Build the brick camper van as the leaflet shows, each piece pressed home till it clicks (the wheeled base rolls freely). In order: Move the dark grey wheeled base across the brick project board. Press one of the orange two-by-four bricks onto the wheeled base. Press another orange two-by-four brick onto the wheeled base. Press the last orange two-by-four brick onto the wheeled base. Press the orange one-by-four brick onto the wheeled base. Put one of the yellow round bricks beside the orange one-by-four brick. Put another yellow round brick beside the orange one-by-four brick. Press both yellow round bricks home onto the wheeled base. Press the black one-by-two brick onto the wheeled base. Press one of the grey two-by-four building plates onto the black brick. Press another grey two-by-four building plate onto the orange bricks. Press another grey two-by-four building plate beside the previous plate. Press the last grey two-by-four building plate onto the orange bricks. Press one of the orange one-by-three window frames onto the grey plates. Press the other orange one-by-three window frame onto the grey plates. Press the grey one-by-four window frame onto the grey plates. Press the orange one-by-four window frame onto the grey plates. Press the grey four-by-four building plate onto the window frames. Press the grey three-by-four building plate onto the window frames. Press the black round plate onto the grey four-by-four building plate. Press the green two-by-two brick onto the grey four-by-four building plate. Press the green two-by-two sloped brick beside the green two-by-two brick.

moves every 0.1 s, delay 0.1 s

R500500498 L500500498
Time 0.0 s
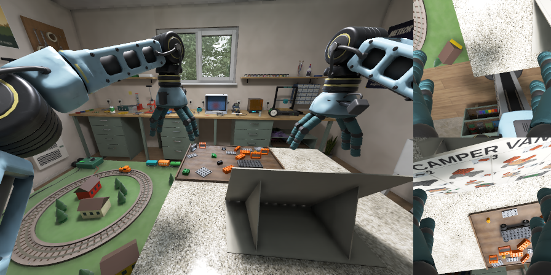C522 R577536330500600500404500529112t519434631i519566631m481566631r481434631e576517262 L477534348500600500596500471112t519566631i519434631m481434631r481566631e437508289 E517522

R500498498e499500502 L500497498
R500492498e499494502 L500492498e502493502
R500484498e499485501 L500483499e502485502
R500475498e497478503 L500475499e503478502
R500468498e491475505 L500467498e505473502
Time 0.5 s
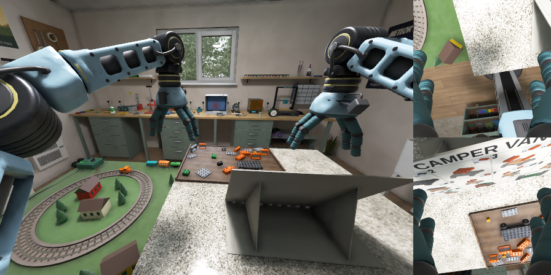C522 R577536330500600500404500529112t519434631i519566631m481566631r481434631e576518262 L477534348500600500596500471112t519566631i519434631m481434631r481566631e437508288 E517522

R500465498e489473505 L500464498e506472502
R500466498e491472504 L500465498e505471502
R499467498e495471502 L500468499e504471502
R500470498e499471501 L500470499e502471501
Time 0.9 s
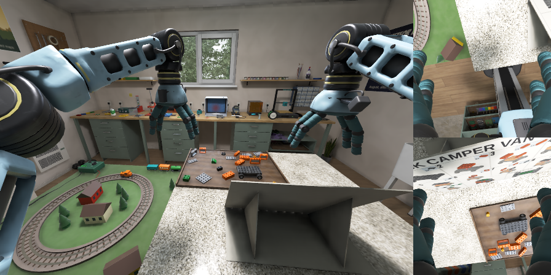C522 R577535330500600500404500529112t519434631i519566631m481566631r481434631e574518263 L477533348500600500596500471112t519566631i519434631m481434631r481566631e438508289 E517522

R500470498e500472501 L500470498e502471501
R500471498e501472501 L500470498e502471501
R500472497e503473501 L500472498e501471501
R500477497e510472498 L500477498e498473501
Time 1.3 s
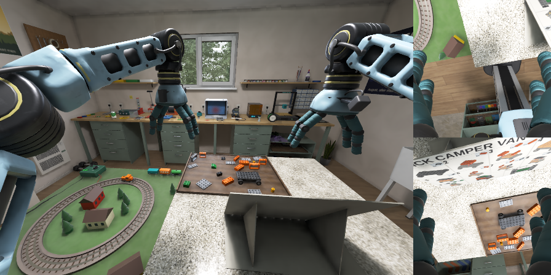C522 R577535330500600500404500529112t519434631i519566631m481566631r481434631e573518263 L477533348500600500596500471112t519566631i519434631m481434631r481566631e438508289 E517522

Re508481498 L500485498e498481501
R500493498
L500497499
hold
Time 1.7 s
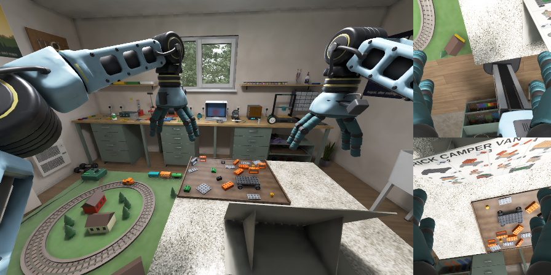C521 R577537330500600500404500529112t519434631i519566631m481566631r481434631e576517262 L477534348500600500596500471112t519566631i519434631m481434631r481566631e437508289 E517522

hold
hold
hold
E503504
E518524
